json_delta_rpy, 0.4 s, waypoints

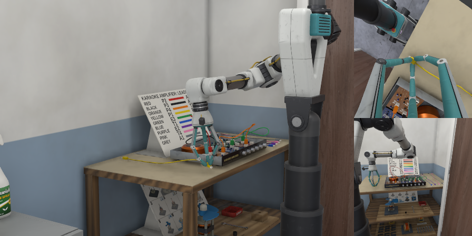R 397 -44 878, -15 -1 -99, 99 2 -15, 9, tips 0 -10 197, 11 4 198, -11 4 198. Base. Camera -606 1649 1345, 55 -82 -15, -83 -56 0

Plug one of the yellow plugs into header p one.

{"arm": {"position": {"x": -57.8, "y": 9.9, "z": 26.1}, "rotation": {"roll": 1.8, "pitch": 0.3, "yaw": 11.1}, "grip": 0.00, "thumb": {"thumb_x": 0.0, "thumb_y": 1.8, "thumb_z": -0.1}, "index": {"index_x": -13.0, "index_y": -1.0, "index_z": -4.0}, "middle": {"middle_x": 13.0, "middle_y": -2.0, "middle_z": -4.0}}}
